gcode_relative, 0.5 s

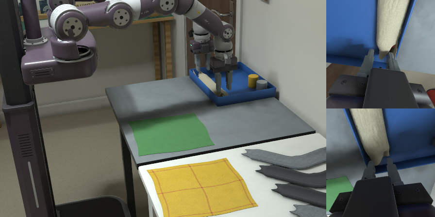R 616 -118 63, 2 1 -100, 100 0 2, 31. L 612 113 62, 2 0 -100, -100 0 -2, 34. Base. Camera 7 -1646 766, 21 88 -43, 97 -25 -5

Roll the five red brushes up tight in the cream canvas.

T1 G91 G1 X0.6 Y0.6 Z-9.6
T2 G91 G1 X-0.4 Y0.0 Z-10.0
